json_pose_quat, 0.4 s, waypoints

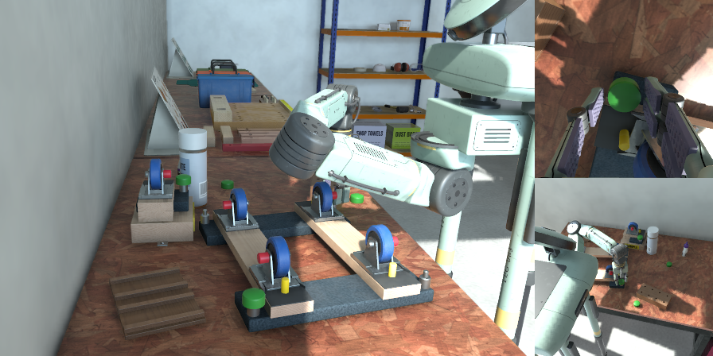R 391 -218 72, 0 0 -100, -43 90 0, 47. Base. Camera 740 981 513, -14 -94 -31, -99 13 3
{"arm": {"position": [0.391, -0.218, 0.072], "rotation": [0.001, -0.220, 0.976, -0.001], "gripper": 0.047}, "base": [0.000, 0.000, 0.000]}

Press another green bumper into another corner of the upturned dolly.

{"arm": {"position": [0.391, -0.218, 0.091]}}
